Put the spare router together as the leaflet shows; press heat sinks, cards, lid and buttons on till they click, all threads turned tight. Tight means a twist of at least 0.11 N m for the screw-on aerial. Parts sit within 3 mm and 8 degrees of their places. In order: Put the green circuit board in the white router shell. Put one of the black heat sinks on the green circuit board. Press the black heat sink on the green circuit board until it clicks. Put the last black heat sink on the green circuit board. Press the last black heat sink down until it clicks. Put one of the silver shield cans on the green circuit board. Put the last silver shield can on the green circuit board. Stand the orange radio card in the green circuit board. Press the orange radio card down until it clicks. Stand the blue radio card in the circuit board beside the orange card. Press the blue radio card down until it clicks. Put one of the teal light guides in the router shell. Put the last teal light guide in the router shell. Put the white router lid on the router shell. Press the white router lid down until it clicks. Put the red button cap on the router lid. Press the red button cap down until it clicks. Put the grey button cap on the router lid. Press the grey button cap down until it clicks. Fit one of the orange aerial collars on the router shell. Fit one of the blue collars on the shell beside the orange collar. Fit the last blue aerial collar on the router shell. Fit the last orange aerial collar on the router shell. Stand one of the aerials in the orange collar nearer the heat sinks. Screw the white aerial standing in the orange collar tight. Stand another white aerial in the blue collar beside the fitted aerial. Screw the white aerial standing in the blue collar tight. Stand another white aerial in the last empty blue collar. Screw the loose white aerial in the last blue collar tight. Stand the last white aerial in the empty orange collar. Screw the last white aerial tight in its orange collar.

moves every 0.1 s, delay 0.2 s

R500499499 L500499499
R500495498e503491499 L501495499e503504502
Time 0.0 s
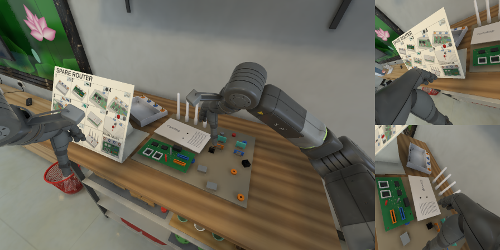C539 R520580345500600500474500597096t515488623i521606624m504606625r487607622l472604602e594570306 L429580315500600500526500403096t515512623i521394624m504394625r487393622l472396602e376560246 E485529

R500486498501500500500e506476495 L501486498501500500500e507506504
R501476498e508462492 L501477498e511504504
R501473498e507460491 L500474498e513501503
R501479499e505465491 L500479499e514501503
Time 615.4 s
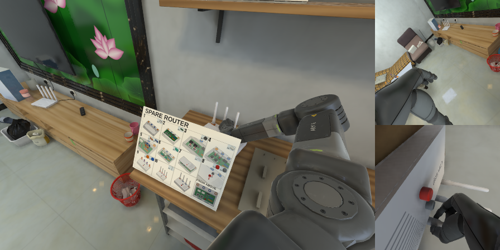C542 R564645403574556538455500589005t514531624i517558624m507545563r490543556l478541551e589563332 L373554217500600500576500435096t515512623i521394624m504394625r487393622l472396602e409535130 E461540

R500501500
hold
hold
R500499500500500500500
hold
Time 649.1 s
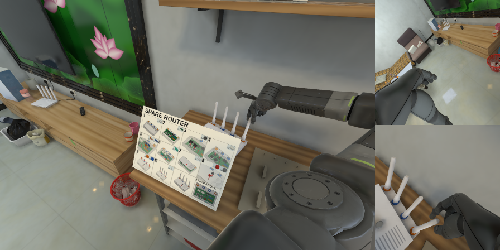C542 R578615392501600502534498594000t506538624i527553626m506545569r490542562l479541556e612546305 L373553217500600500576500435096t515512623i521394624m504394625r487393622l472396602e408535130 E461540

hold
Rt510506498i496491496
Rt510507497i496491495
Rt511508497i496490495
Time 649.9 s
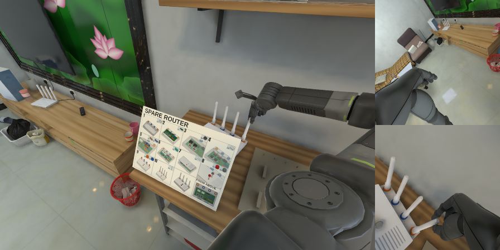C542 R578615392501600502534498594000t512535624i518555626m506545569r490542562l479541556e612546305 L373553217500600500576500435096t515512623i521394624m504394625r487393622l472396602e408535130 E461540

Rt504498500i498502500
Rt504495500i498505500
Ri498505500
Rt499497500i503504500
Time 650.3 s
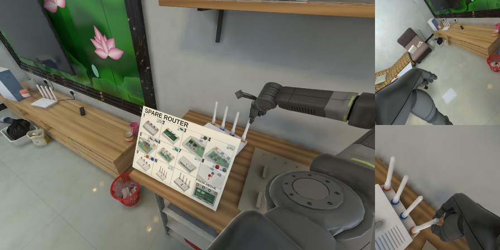C542 R578615391501600502534498594002t514533624i517556626m506545569r490542562l479541556e612546305 L373553217500600500576500435096t515512623i521394624m504394625r487393622l472396602e408535130 E461540

Rt492501500i508500500
Rt488504500i511496500
Rt489506500i509494500
Rt497507500i503493499
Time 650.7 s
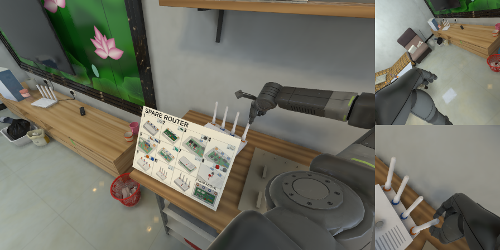C542 R578615392501600502534498594007t511530624i522559626m506545569r490542562l479541556e612546305 L373554217500600500576500435096t515512623i521394624m504394625r487393622l472396602e408535130 E461540

Rt505510499i496490498
Rt510512498i493488496
Rt511507499i495491497
R499500500i496492497
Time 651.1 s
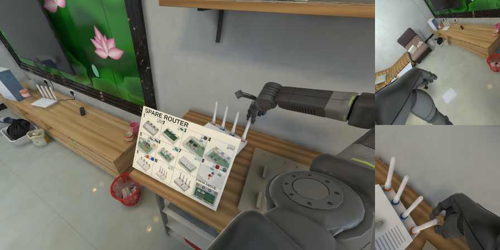C542 R578615392501600502534498594000t507539624i526552626m506545569r490542562l479541556e612546305 L373554217500600500576500435096t515512623i521394624m504394625r487393622l472396602e408535130 E461540

Rt510506498
Rt510507498i496491496
Rt510508497i496490495
Rt510510497
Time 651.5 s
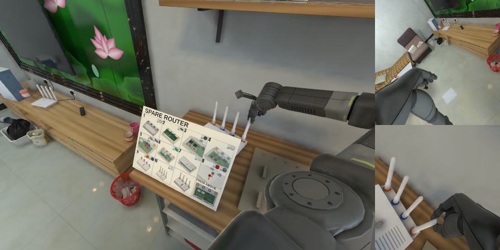C542 R578615392501600502534498594000t509537624i523554626m506545569r490542562l479541556e612546305 L373554217500600500576500435096t515512623i521394624m504394625r487393622l472396602e408535130 E461540

Rt510511496i498489495
Ri498488495
hold
Rt504499500i498501500
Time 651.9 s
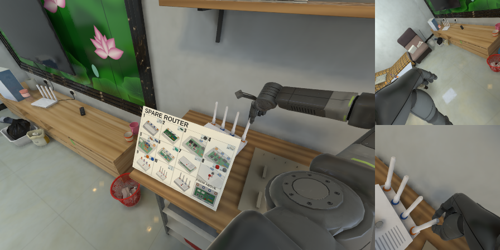C542 R578615391501600502534498594000t513535624i518555626m506545569r490542562l479541556e612546305 L373553217500600500576500435096t515512623i521394624m504394625r487393622l472396602e408535130 E461540

Rt504496500i500504500
Rt504495500i500505500
Rt500496500i501504500
Rt494499500i506501500
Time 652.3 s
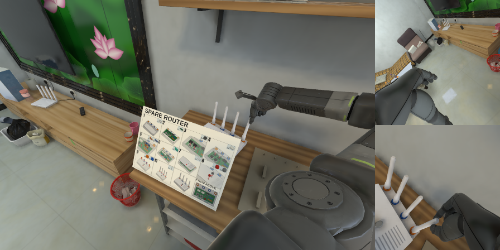C542 R577615391501600502534498594005t517531625i516558625m506545569r490542562l479541556e612546305 L373554217500600500576500435096t515512623i521394624m504394625r487393622l472396602e408535130 E461540

Rt489503500i510497500
Rt488506500i510495500
Rt493507500i505494500
Rt502509499i499492498
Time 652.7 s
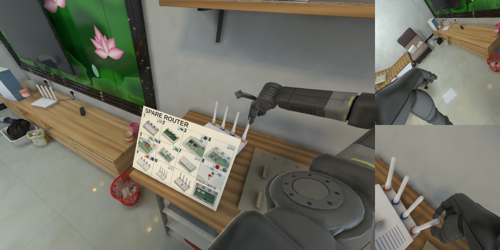C542 R577615391501600502534498594004t507532625i526557626m506545569r490542562l479541556e612546305 L373554217500600500576500435096t515512623i521394624m504394625r487393622l472396602e408535130 E461540

Rt509511498i495488497
Rt510511498i494488496
Rt510506499i495491497
hold
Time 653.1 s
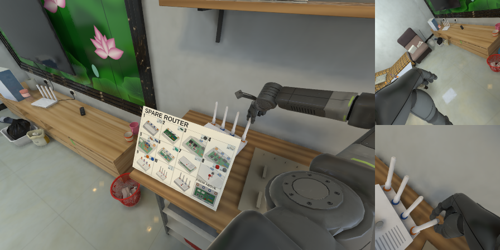C542 R578615392501600502534498594000t507539624i526552626m506545569r490542562l479541556e612546305 L373553217500600500576500435096t515512623i521394624m504394625r487393622l472396602e408535130 E461540

Rt510507498i496491496
Rt511508497i496491495
Ri496490495
Rt511510496
